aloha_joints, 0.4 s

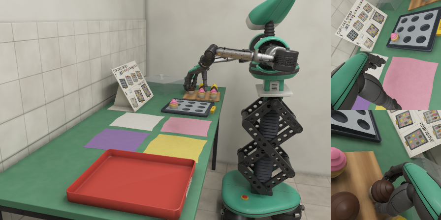R joints 47 66 -53 87 93 -50 -36, 529 -332 50, 0 -1 -100, 73 69 0, 49, tips 15 12 125, 24 77 125, 6 75 126, -10 41 62, -21 39 56. L joints 83 101 -74 116 114 -62 -35, 396 370 233, -1 1 -100, -70 72 1, 96, tips 15 12 123, 21 -106 124, 4 -106 125, -13 -107 122, -28 -104 102. Torso joints 277. Base. Camera 241 1885 585, 20 -93 -30, -98 -22 2
[1.447, 1.761, -1.284, 2.023, 1.988, -1.078, -0.611, 1.00, 0.015, 0.012, 0.123, 0.021, -0.106, 0.124, 0.004, -0.106, 0.125, -0.013, -0.107, 0.122, -0.028, -0.104, 0.102, 0.827, 1.144, -0.922, 1.514, 1.624, -0.864, -0.633, 0.51, 0.015, 0.012, 0.125, 0.024, 0.077, 0.125, 0.006, 0.075, 0.126, -0.010, 0.041, 0.062, -0.021, 0.039, 0.056, 0.277, 0.000, 0.000, 0.000]

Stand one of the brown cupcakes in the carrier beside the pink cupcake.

[1.447, 1.761, -1.284, 2.023, 1.988, -1.078, -0.611, 1.00, 0.015, 0.012, 0.123, 0.021, -0.106, 0.124, 0.004, -0.106, 0.125, -0.013, -0.107, 0.122, -0.028, -0.104, 0.102, 0.880, 1.184, -0.886, 1.577, 1.624, -0.946, -0.570, 0.35, 0.016, 0.016, 0.125, 0.024, 0.075, 0.125, 0.006, 0.073, 0.125, -0.010, 0.041, 0.062, -0.021, 0.039, 0.056, 0.277, 0.000, 0.000, 0.000]
